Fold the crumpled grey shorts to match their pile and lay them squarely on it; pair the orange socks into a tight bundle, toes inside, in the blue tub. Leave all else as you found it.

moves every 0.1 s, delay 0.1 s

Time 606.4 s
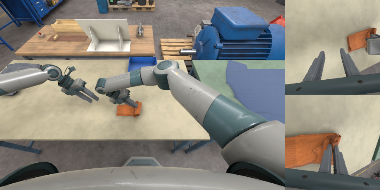C554 R486666348561579500579439499006e523580335 L420651350544590500590456499044e341565284 E500554

R498487497500500502500 L486494497
R498489497500500502500 L486494497
R498492497500500502500 L486494497
R497495497 L486493497500500498500
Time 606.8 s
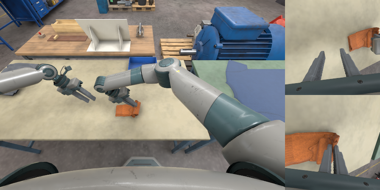C554 R485662347560580500580440499006e525578336 L414649349544590500590456499044e340564281 E500554

R494497497 L486493497500500496500
R490499497 L487493497500500495500
R487500496 L487493497500500494500
R484501496 L487493497500500494500
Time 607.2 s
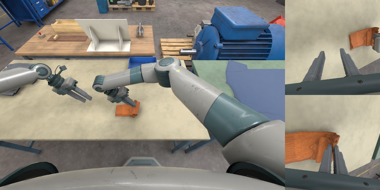C554 R482662347559581500581441499006e522578335 L410647348548588500588452499044e338563277 E500554

R483502496 L488493498500500494500
R488502497 L492494498
R493501498
hold
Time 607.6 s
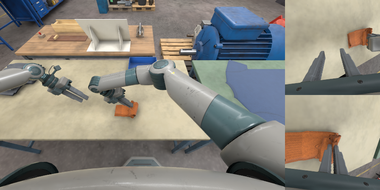C554 R478663346559581500581441499006e518579333 L407645348553585500585447499044e337563274 E500554

hold
L501499499
hold
hold
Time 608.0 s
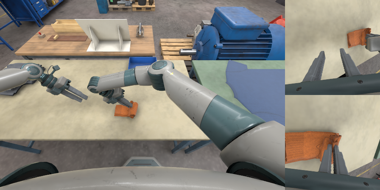C554 R478663346559581500581441499006e517579333 L406645348553585500585447499044e337563274 E500554

hold
L500499499
hold
hold
L501499498
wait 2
L501499499
hold
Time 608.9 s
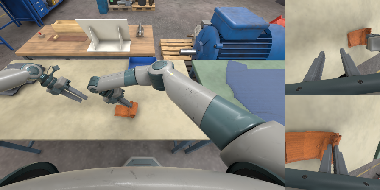C554 R478663346559581500581441499006e517579333 L406645348553585500585447499044e337563274 E500554

R499499499500500501500
R495500499500500503500
R491500499500500504500
R489501498500500505500
R490502498500500505500
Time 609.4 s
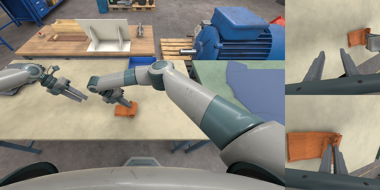C554 R475663346556583500583444499006e517579333 L406645348553585500585447499044e337563274 E500554

R491503498500500505500
R492503499500500505500
R493504499
R494506499
